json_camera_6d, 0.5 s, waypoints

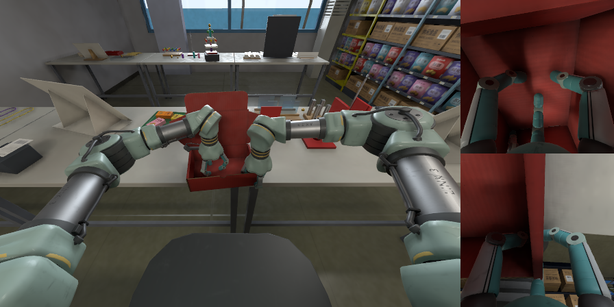R 98 112 603, 1 74 67, 91 27 -31, 7, tips 0 -12 140, 11 6 141, -8 6 141. L -73 63 658, 0 72 69, -49 -61 63, 44, tips 0 32 145, 24 -14 144, -27 -13 144. Base. Head 0 42. Camera 507, 0 -74 -68
{"right": {"position": [0.098, 0.112, 0.603], "rotation": [0.414, -0.614, 0.672, 0.910, 0.273, -0.311], "gripper": 0.007, "thumb": [0.000, -0.012, 0.140], "index": [0.011, 0.006, 0.141], "middle": [-0.008, 0.006, 0.141]}, "left": {"position": [-0.073, 0.063, 0.658], "rotation": [-0.873, 0.340, -0.349, -0.487, -0.606, 0.629], "gripper": 0.044, "thumb": [0.000, 0.032, 0.145], "index": [0.024, -0.014, 0.144], "middle": [-0.027, -0.013, 0.144]}, "base": [0.000, 0.000, 0.000], "head": [0.000, 0.742]}

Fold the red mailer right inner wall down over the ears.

{"right": {"position": [0.098, 0.108, 0.607], "rotation": [0.406, -0.622, 0.670, 0.914, 0.271, -0.303], "gripper": 0.000, "thumb": [0.000, -0.010, 0.141], "index": [0.006, 0.002, 0.139], "middle": [-0.003, 0.005, 0.139]}, "left": {"position": [-0.075, 0.076, 0.665], "rotation": [-0.875, 0.329, -0.356, -0.485, -0.594, 0.642], "gripper": 0.053, "thumb": [0.000, 0.035, 0.146], "index": [0.030, -0.017, 0.146], "middle": [-0.029, -0.017, 0.146]}, "base": [0.000, 0.000, 0.000], "head": [0.000, 0.742]}
